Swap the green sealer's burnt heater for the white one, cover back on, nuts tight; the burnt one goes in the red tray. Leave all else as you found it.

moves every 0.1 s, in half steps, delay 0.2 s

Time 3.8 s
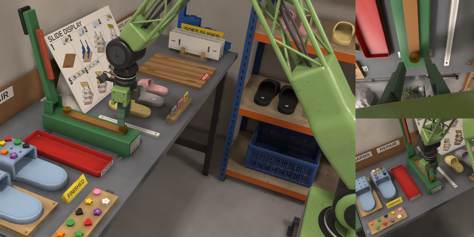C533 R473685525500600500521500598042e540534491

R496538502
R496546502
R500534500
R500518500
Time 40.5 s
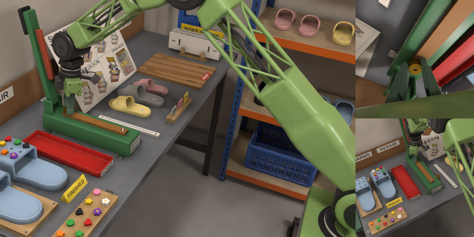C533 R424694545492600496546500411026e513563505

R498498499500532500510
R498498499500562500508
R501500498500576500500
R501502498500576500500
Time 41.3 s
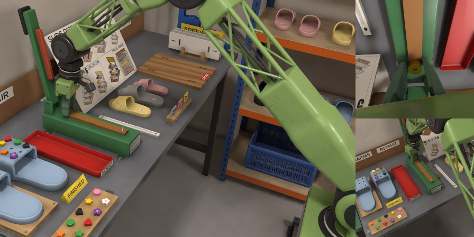C533 R424694545491600502477500403034e513562503

R500500500500574500500
R500500500500574500500
R500500500500574500500
R498500499500572500483
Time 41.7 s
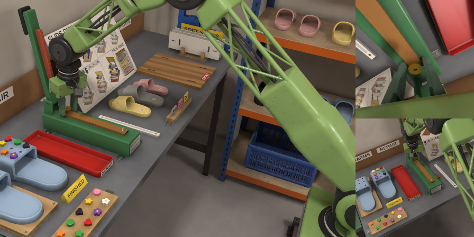C533 R424694544493600506430500429034e512562501

R498500499500526500500
R500500500500466500500
R502500501500432500500
R502500501500424500500
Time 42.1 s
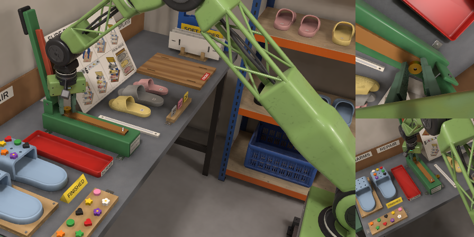C533 R424694544496600508412500453026e511563500

R502500501500424500500
R502500501500426500500
R502500501500426500500
R502500501500426500500
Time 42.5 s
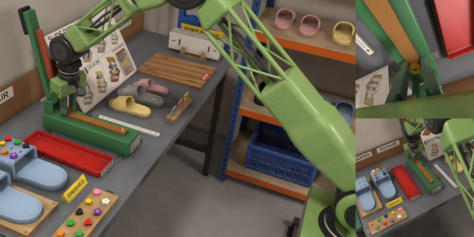C533 R424694545492600504449500414026e513562502

R502500501500428500500
R502500501500426500500
R500500500502424501500
R500500500503424500500
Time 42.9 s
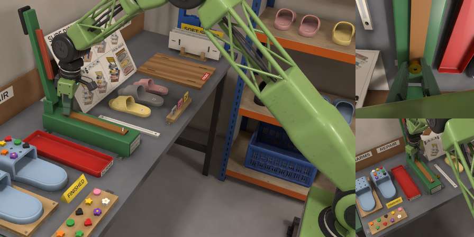C533 R424694545491600499508500400026e513562504

R500500500501444498500
R500500500500476500510
R500500500500514500508
R500500500500550500500
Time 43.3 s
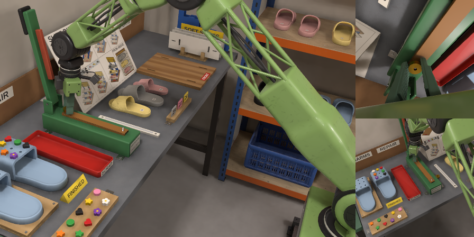C533 R424694545492600496545500411026e513563505

R500500500500570500500
R501500498500574500500
R501500498500574500500
R500500497500574500500
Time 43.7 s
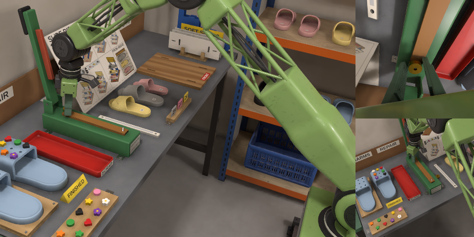C533 R424694545491600499510500400034e513563504

R498500499500574500500
R498500499500572500500
R500500500500572500500
R500500500500574500500
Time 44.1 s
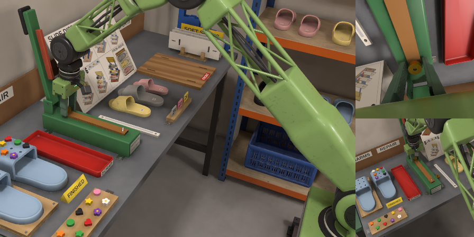C533 R424694545492600504456500410034e513562502

R500500500500576500500
R498500499500576500500
R498500499500546500483
R500500500500488500500
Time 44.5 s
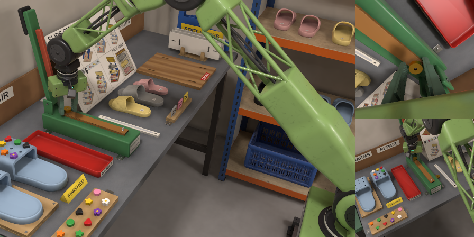C533 R424694545495600508416500446034e512562501

R502498501500442500500
R502498501500426500500
R502498501500424500500
R502498501500426500500
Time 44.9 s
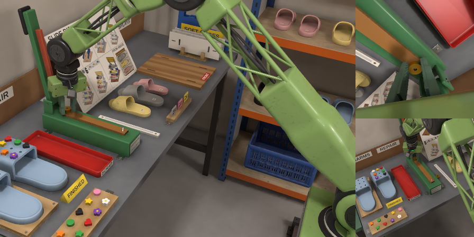C533 R424694544494600507424500435026e512562501

R502498501500426500500
R502498501500426500500
R502498501500426500500
R502498501500426500500
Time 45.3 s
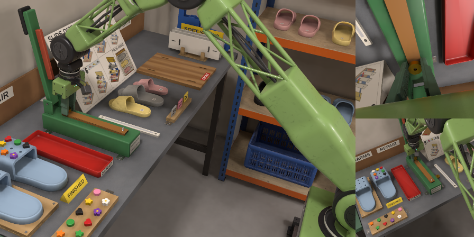C533 R424694545491600502469500405026e513562502

R502498501502426501500
R500498500502424501500
R500498500501432498500
R500498500501462498500
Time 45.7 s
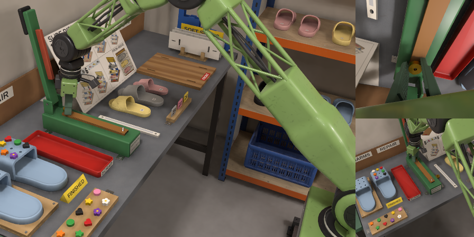C533 R424694545491600498523500403026e513562504

R500498500500488500500
hold
hold
R500498500500532500510
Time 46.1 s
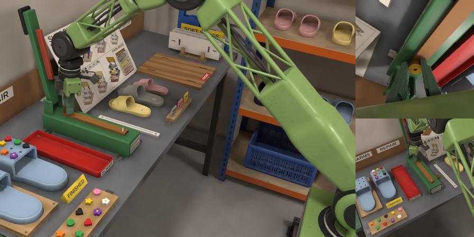C533 R424694545492600496546500411026e513564505

R501498498500564500508
R500498497500576500500
R501500498500574500500
R500502500500574500500
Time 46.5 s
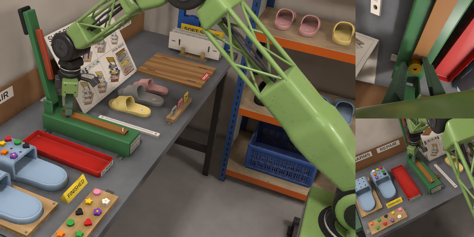C533 R424694545491600499518500402034e513563504

R500500500500574500500
R498500499500572500500
R500500497500572500500
R500500497500574500500
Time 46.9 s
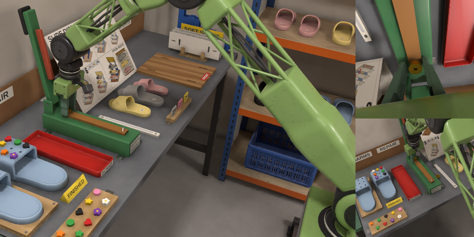C533 R424694545492600504458500409034e513562502

R500500500500574500500
R500500500500574500500
R498500499500572500483
R498500499500526500500
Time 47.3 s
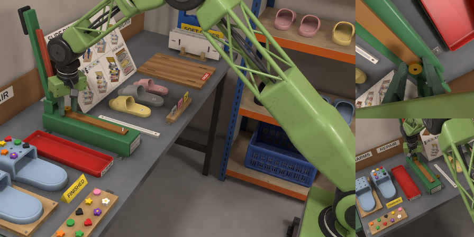C533 R424694545495600507421500439034e512562501

R500500500500466500500
R502500501500432500500
R502500501500424500500
R500500503500426500500
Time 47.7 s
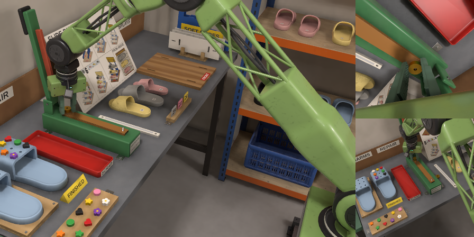C533 R424694544495600507418500442026e511562500

R500500503500426500500
R500500503500426500500
R499500502500428500500
R499500502502428501500
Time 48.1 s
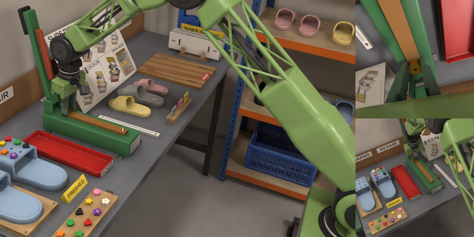C533 R424694545492600503462500408026e513562502

R499500502502426501500
R499500502500424500500
R499500502500424500500
R499500502502444501500
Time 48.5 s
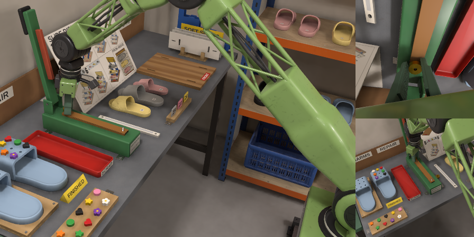C533 R424694545491600498515500401026e513562504

R500500500502474501510
R500500500500514500508
R500500500500550500500
R500500500500570500500
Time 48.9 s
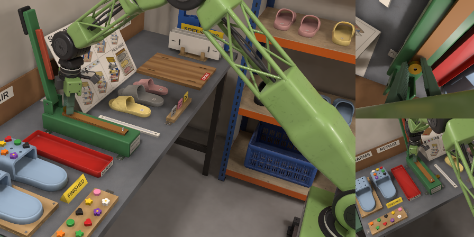C533 R424694545492600496545500411030e513563505

R500498497500576500500
R500500497500574500500
R500500497500572500500
R500500500500572500500
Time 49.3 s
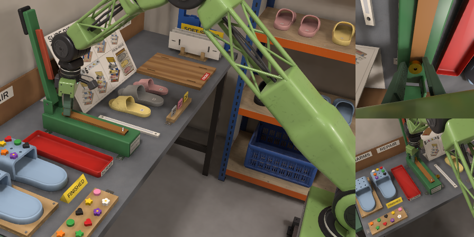C533 R424694545491600500496500400034e513562504

R500500500500574500500
R500500500500574500500
R498500499500574500500
R498500499500574500500
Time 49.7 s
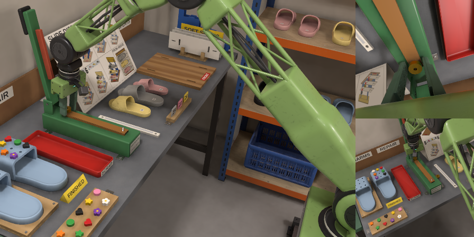C533 R424694545493600505439500421034e513562501

R498500499500576500500
R500500500500548500483
R500500500500488500500
R502500501500442500500
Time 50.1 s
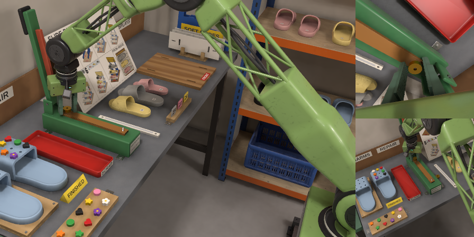C533 R424694544496600508410500457034e511562500

R502500501500426500500
R502500501500424500500
R502500501500426500500
R502500501500426500500
